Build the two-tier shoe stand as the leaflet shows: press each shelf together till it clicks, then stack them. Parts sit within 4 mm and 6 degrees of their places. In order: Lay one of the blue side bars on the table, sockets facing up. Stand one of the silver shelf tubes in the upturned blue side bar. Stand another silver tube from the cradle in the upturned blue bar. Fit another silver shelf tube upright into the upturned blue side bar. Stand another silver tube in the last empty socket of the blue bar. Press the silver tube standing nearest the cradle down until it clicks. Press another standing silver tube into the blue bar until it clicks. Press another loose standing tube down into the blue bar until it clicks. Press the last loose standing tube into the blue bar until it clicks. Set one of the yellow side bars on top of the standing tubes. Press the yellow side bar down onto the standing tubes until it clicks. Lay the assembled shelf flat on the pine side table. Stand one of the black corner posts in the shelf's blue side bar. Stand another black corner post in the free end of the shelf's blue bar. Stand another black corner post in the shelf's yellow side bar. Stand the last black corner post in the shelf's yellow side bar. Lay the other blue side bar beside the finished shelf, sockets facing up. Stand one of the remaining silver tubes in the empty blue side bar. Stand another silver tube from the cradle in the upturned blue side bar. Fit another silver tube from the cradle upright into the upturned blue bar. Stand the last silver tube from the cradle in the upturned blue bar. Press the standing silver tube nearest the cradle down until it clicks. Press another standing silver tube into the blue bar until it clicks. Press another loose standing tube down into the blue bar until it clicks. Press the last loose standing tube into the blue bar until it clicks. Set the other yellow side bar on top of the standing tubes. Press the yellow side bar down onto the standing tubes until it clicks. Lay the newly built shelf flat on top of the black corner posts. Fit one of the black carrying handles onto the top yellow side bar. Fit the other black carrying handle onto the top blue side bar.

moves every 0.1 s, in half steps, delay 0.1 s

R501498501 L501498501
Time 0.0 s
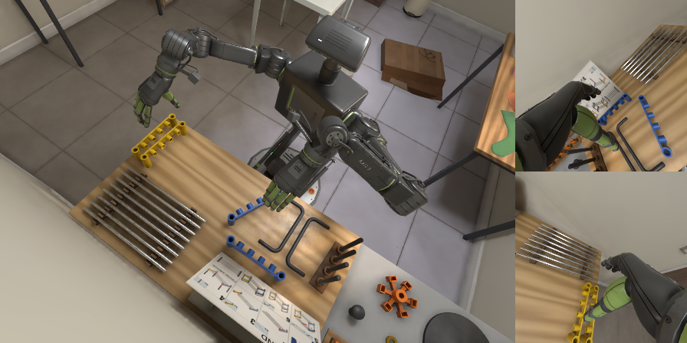C563 R444677385501600500427501431096t515488623i521606624m504606625r487607622l472604602e465671465 L538673324501600500573499568096t515512623i521394624m504394625r487393622l472396602e620658316

R501494501 L501494501
R501484501e500488500 L501486501e500488500
R501472501e500474500 L503472503e500474500
R501460501e500464500 L503460503e500464500
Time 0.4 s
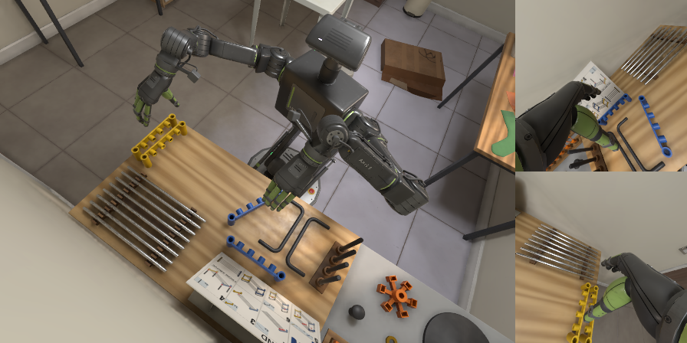C563 R444675385501600500427501431096t515488623i521606624m504606625r487607622l472604602e465670465 L538671324501600500573499568096t515512623i521394624m504394625r487393622l472396602e620657316

R503452503e500458497 L501452501e499458501
R504450502e502456496 L501450501e497456500
R503452500e500456497 L501452501e497458500
R501456501e501458499 L501456501e500458500
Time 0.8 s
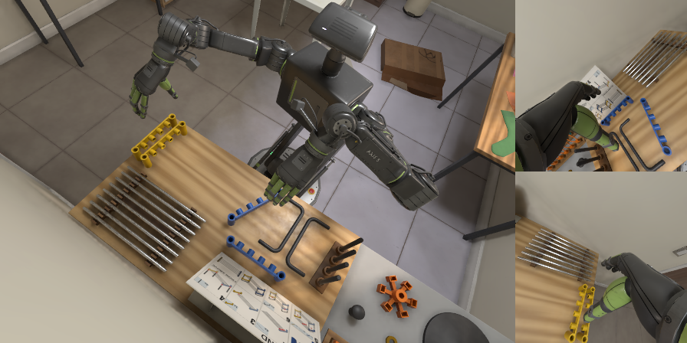C563 R444665385501600500427501431096t515488623i521606624m504606625r487607622l472604602e465661465 L538661324501600500573499568096t515512623i521394624m504394625r487393622l472396602e620648317

R501460501e500460500 L501460501e500462500
R501458501e500462500 L503460500e500462500
R501460501e500462500 L503460500e500462500
R501458501e500462500 L501458501e499462499
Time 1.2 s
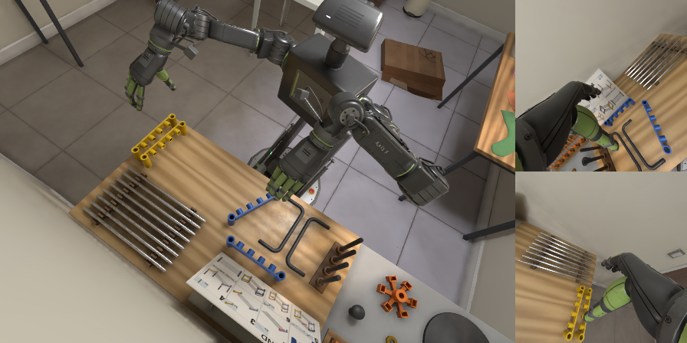C563 R444656385501600500427501431096t515488623i521606624m504606625r487607622l472604602e465652465 L538652324501600500573499568096t515512623i521394624m504394625r487393622l472396602e620639317

R503458503e500460500 L501458501e499460499
R503458503e500460500 L501458501e500458500
R501458501e500460497 L503458503e500460500
R501458501e500462497 L503460503e499462499
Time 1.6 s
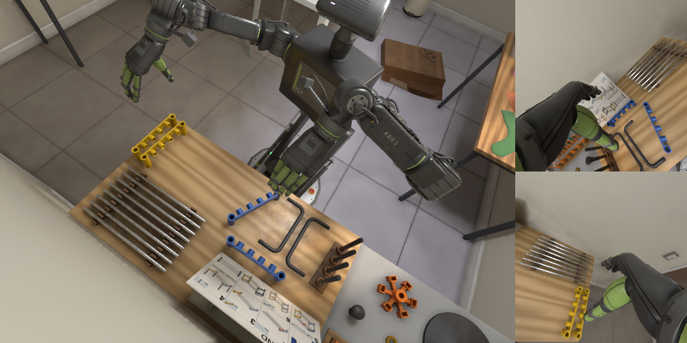C563 R444648385501600500427501431096t515488623i521606624m504606625r487607622l472604602e465643465 L538644324501600500573499568096t515512623i521394624m504394625r487393622l472396602e620630317

R503458500e499460499 L503460503e499460499
R503458503e500458500 L501456501e499458499
R503462503e499460501 L501460501e500460500
R501470501e499468501 L501470501e501466499
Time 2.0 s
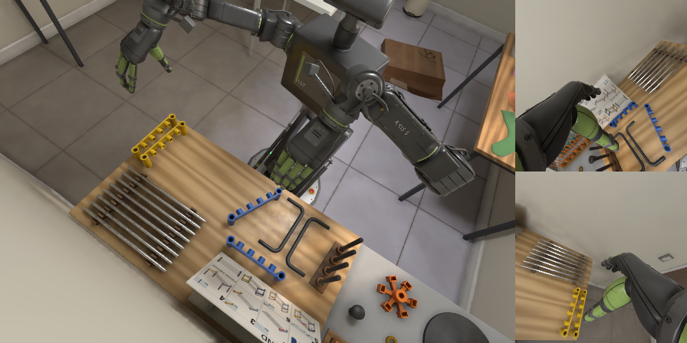C563 R444639385501600500427501431096t515488623i521606624m504606625r487607622l472604602e465634465 L538635324501600500573499568096t515512623i521394624m504394625r487393622l472396602e620621317

R501484501e499482501 L503484503e501482499
hold
hold
hold
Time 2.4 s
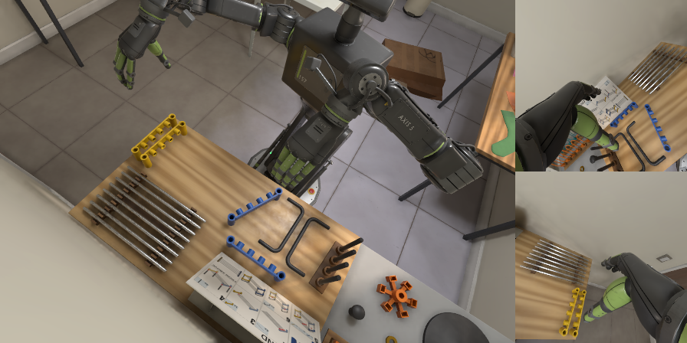C563 R444636385501600500427501431096t515488623i521606624m504606625r487607622l472604602e465630466 L538633324501600500573499568096t515512623i521394624m504394625r487393622l472396602e620617316

hold
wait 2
R504500496497500497500
R510504488493502493500
R515510478488502487500
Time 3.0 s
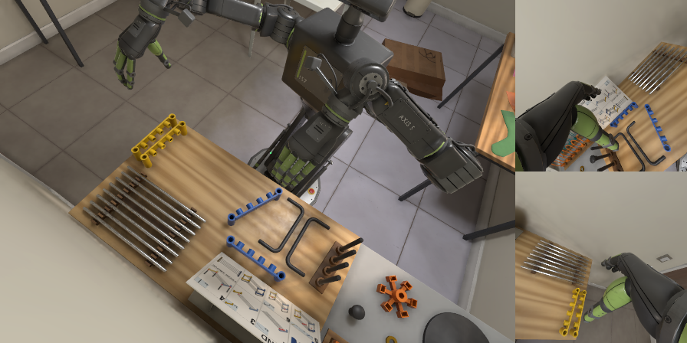C563 R444636384501600500427501431096t515488623i521606624m504606625r487607622l472604602e465630465 L538632324501600500573499568096t515512623i521394624m504394625r487393622l472396602e620617316

R521516470484502480500e497512494
R527520461481504474500e497514494
R533522456477508467500e497516494
R540520449472510458500e496524493
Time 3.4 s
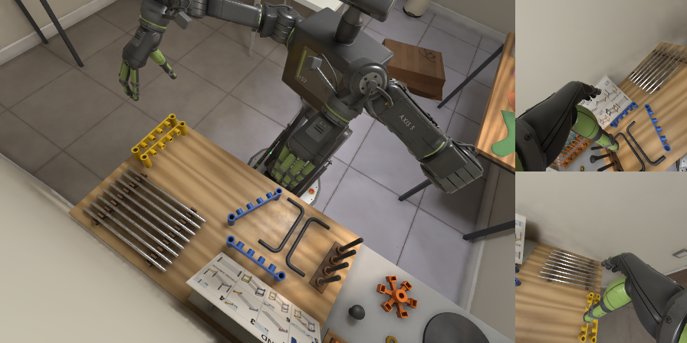C563 R449640377516598488426504433096t515488623i521606624m504606625r487607622l472604602e464633464 L538632324501600500573499568096t515512623i521394624m504394625r487393622l472396602e620617316

R546518446470512451500e496528493
R551510444468514442500e496528490
R555504445468516434500e497530497
R555490448467520424500e497528500
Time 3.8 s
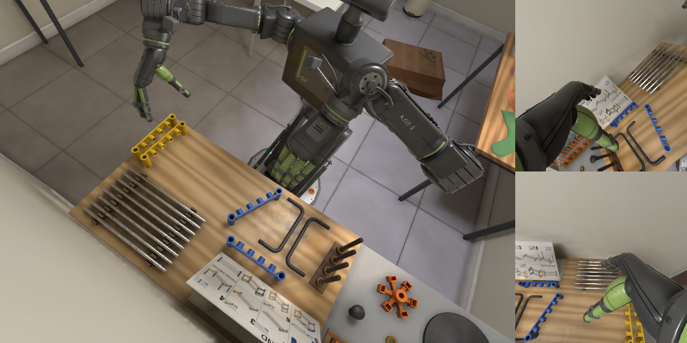C563 R460644364547581466424518438096t515488623i521606624m504606625r487607622l472604602e463638463 L538632324501600500573499568096t515512623i521394624m504394625r487393622l472396602e620617316

R554476452467522415500e497532500
R549460459468524407500e498532507
R541448470472524397500e498528510
R527436482475524389500e498526516
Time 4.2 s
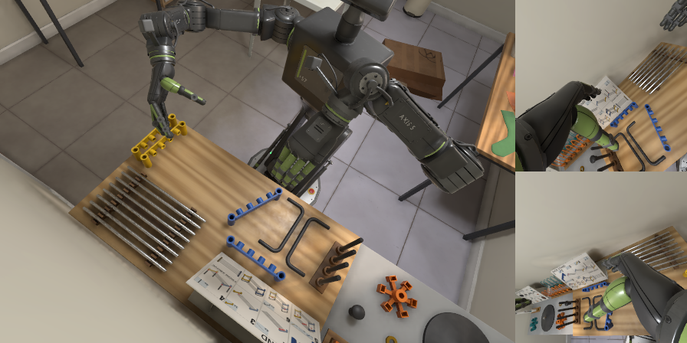C563 R472637352575530441435549442096t515488623i521606624m504606625r487607622l472604602e463645464 L538632324501600500573499568096t515512623i521394624m504394625r487393622l472396602e620617316

R510424493478522383500e499520523
R491428503483520376500e499520523
R473430512484520369500e500518530
R456448520487518364500e500514530
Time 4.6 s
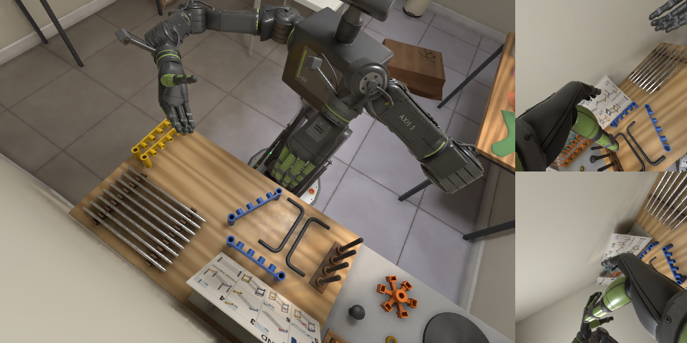C563 R474619349557457430483577439096t515488623i521606624m504606625r487607622l472604602e463649469 L538632324501600500573499568096t515512623i521394624m504394625r487393622l472396602e620617316

R440464526489514362500e502514531
R427494527492512360500 L501498501
R421518530493512358500
R421546533494514360500
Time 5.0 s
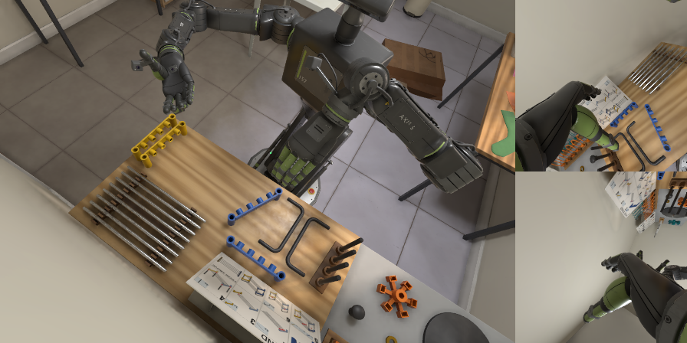C563 R458611354481429432549553431096t515488623i521606624m504606625r487607622l472604602e463652476 L538632324501600500573499568096t515512623i521394624m504394625r487393622l472396602e620617317

R427568536494516363500
R438590539494518365500e506512530
R452606542494522371500e506508530
R469616546495526378500e506504530
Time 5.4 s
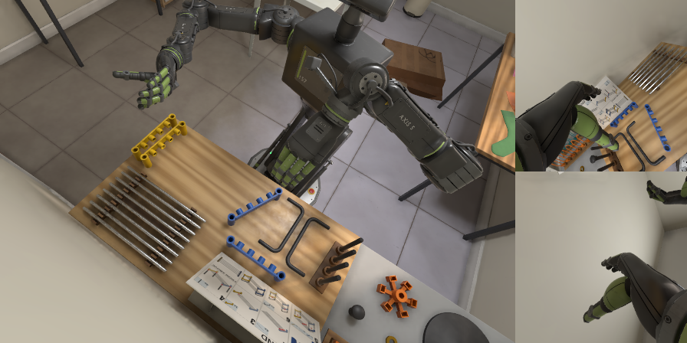C563 R439628362422482440562485423096t515488623i521606624m504606625r487607622l472604602e464655483 L538632324501600500573499568096t515512623i521394624m504394625r487393622l472396602e620616316

R486622552498530384500e506506527
R501620557499534394500e506504524
R515616557503536404500e505500520
R524606560506538412500e505498517
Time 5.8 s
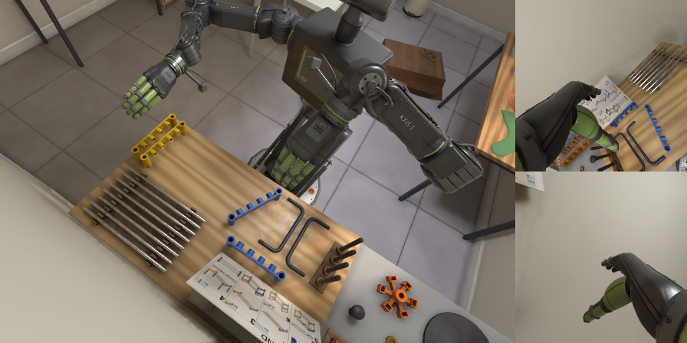C563 R435658373426552458512448415096t515488623i521606624m504606625r487607622l472604602e466656490 L538632324501600500573499568096t515512623i521394624m504394625r487393622l472396602e620617316

R532596560507538422500e505502517
R536586559508538432500e505504514
R539576556510536441500e504500513
R538560552511532451500e504502513
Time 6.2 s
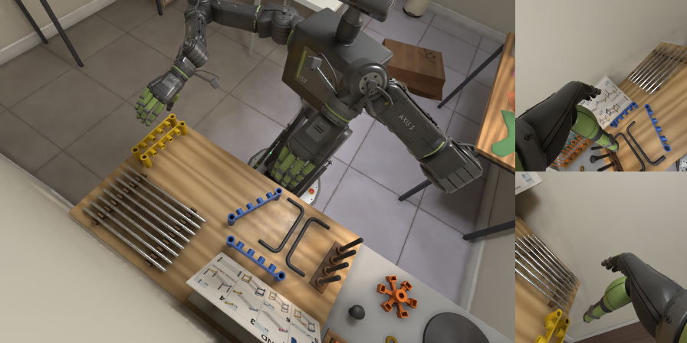C563 R443681387460589478458461418096t515488623i521606624m504606625r487607622l472604602e467656494 L538632324501600500573499568096t515512623i521394624m504394625r487393622l472396602e620617316

R535548546510528461500e504504510
R531536539509524469500e503502509
R524526532508518476500e501498504
R518516522506512483500
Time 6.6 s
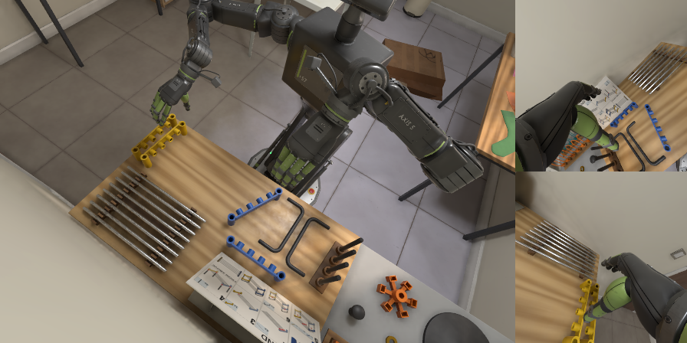C563 R451693398486599491432484428096t515488623i521606624m504606625r487607622l472604602e468657497 L538632324501600500573499568096t515512623i521394624m504394625r487393622l472396602e620616316

R512508513503506492500
hold
hold
hold
